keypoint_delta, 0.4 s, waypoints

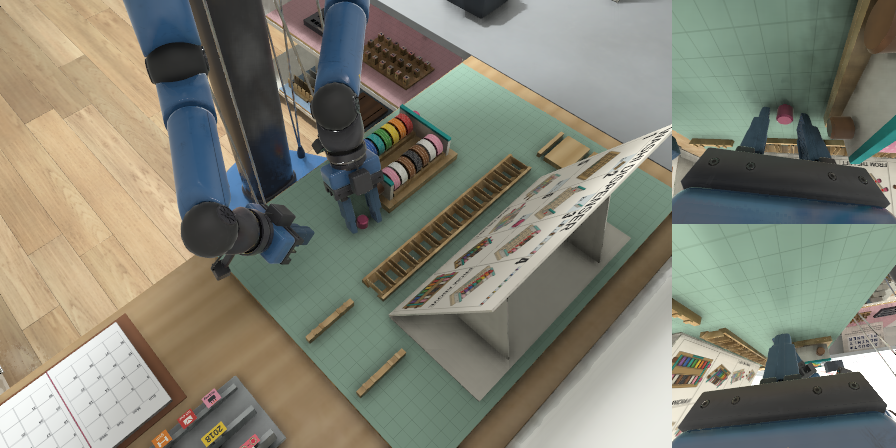R -91 752 480, 48 76 43, -67 0 74, 0. L 12 800 542, 19 91 -37, 89 0 45, 40. Base. Camera 832, -4 83 55, 100 5 0

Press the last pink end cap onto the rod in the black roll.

R500500500 L500501500465499482535499518 B500500500
